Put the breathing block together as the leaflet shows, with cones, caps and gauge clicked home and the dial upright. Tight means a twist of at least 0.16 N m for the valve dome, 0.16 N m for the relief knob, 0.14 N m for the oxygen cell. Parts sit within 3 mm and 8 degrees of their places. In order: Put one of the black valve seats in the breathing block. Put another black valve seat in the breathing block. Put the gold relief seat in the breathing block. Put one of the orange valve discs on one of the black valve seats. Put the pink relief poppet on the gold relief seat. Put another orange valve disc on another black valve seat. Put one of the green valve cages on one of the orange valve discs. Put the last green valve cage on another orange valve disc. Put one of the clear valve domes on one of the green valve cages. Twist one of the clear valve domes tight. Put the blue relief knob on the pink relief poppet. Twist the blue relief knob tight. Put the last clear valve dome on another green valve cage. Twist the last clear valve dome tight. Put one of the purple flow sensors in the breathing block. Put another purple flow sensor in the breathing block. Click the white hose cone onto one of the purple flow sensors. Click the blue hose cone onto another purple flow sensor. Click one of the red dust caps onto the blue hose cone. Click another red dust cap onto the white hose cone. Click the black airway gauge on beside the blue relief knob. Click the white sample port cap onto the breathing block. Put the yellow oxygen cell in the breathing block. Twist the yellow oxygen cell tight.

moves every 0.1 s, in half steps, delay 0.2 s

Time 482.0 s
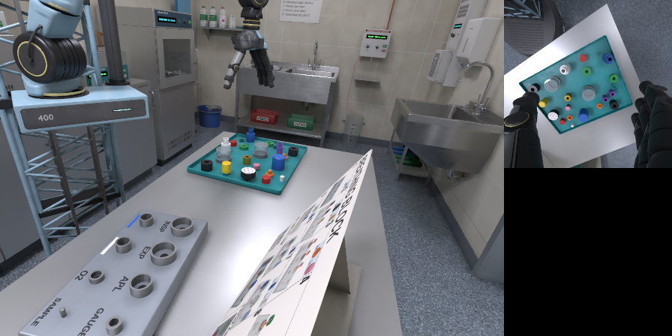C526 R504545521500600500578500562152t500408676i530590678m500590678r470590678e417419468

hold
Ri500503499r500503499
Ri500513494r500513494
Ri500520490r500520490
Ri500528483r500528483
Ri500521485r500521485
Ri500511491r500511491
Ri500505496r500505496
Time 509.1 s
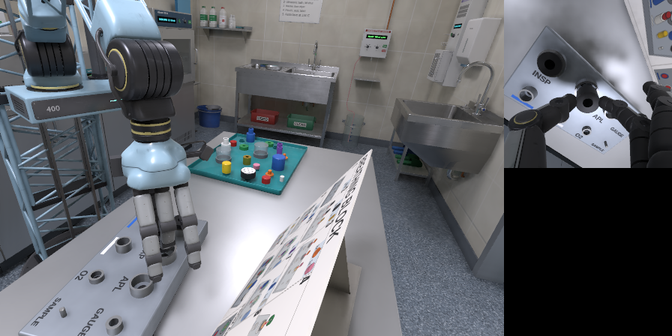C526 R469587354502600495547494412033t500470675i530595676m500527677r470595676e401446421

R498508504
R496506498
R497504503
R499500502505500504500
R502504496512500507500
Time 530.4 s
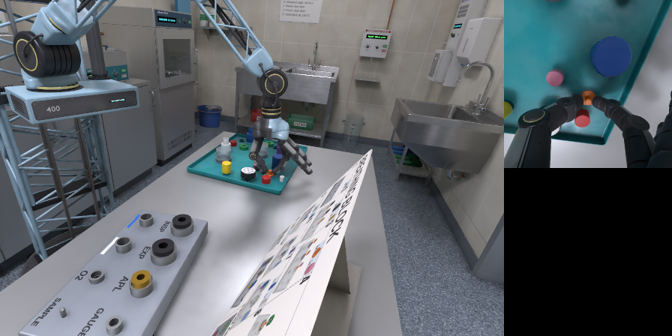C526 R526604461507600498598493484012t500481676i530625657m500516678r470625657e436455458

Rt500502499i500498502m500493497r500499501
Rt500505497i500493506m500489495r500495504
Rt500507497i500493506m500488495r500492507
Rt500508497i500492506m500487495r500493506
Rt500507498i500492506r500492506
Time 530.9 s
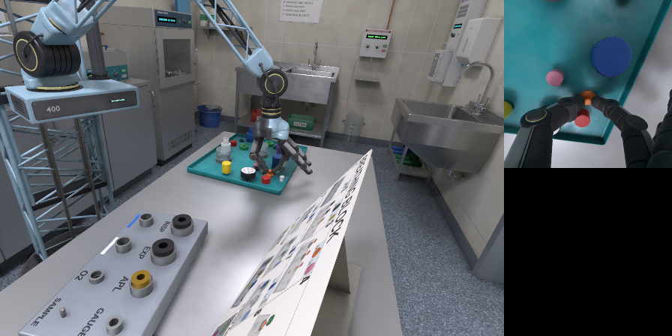C526 R526604461507600498598493484009t500483676i530624658m500515679r470624657e436455458

Ri500492506r500491506
Ri500492505r500492505
Ri500492505r500492505
R500498500i500492505r500492505
R500490500i500492505r500492505
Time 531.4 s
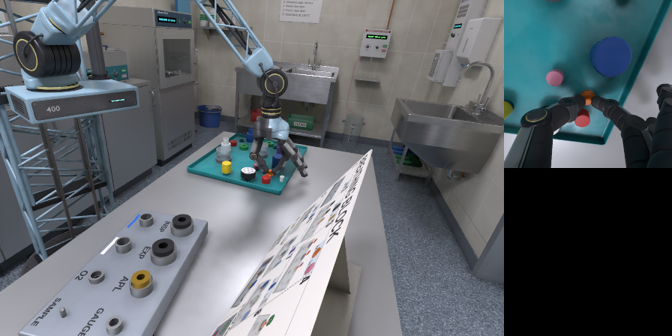C526 R526604461507600498598493484008t500484676i530610668m500515679r470610668e436455458

R498474499i500493504r500493504
R496446494
R491420485
R476412460
R459420433i500498501r500499500
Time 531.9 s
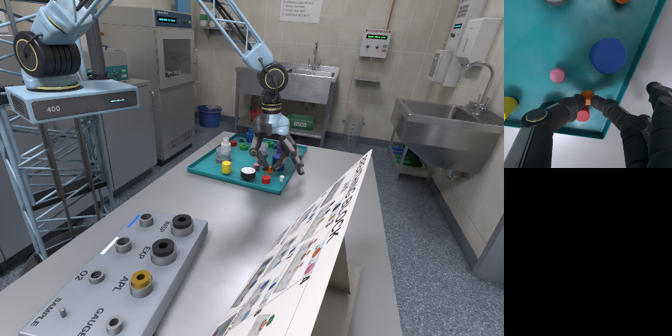C526 R526599461507600498599493484007t500484676i530599675m500514678r470600675e434452458

R442446406502502501500
R431474389r500498500
R426494380r500497501
R426500380
R426500382
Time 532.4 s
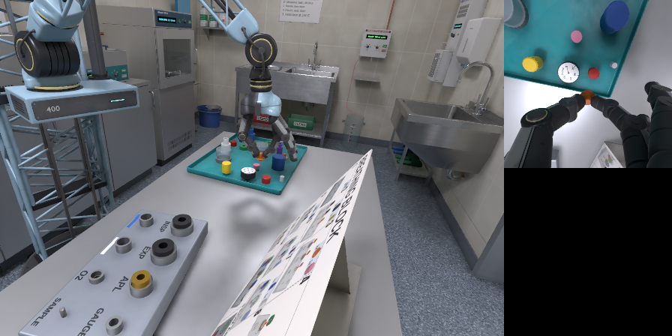C526 R517582446508600498598492484007t500484676i530597676m500514678r470598675e419440450

R426500380
R426502380
R428500381e448500444
R427500383e448502444
R427500383e449504446
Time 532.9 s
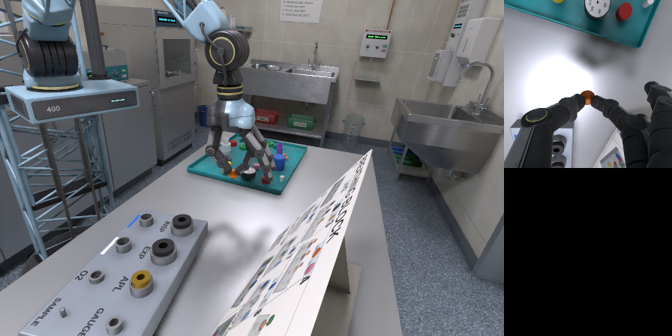C526 R496582412507600499598492484007t500484676i530597676m500514678r470595676e405438436

R429502386
R434502392
R448506418
R465512444
R483518473
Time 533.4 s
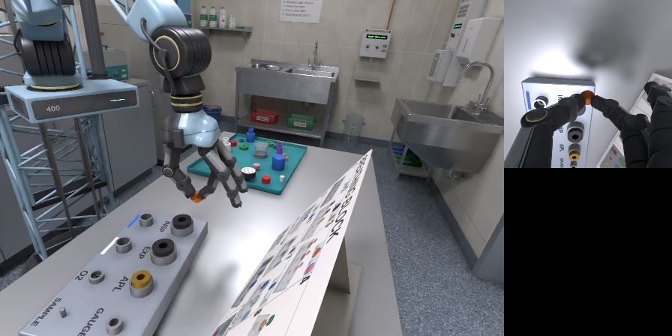C526 R480582384508600499598492484007t500484676i530597676m500514678r470595676e392439422

R494518489
R498512499
hold
hold
hold
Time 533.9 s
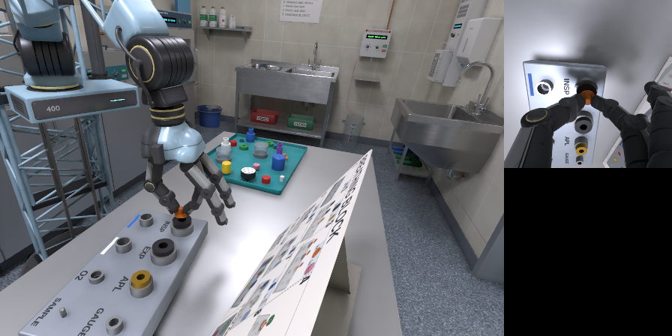C526 R473586374507600499598493484007t500484676i530597676m500514678r470595676e391442418

R503504499
R503508499
R501512498500498500500
R500510500
hold
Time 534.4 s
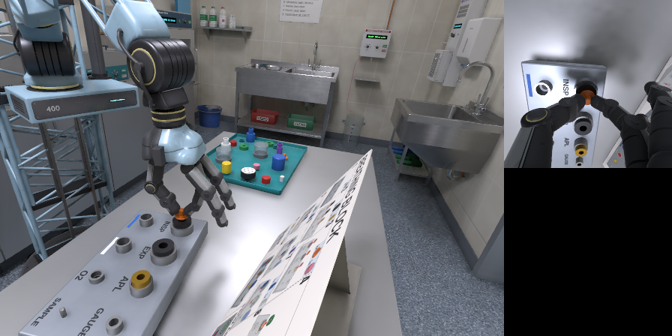C526 R473587374507600499598493484007t500484676i530597676m500514678r470595676e391442418

hold
R500502500
hold
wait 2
R497500501
hold
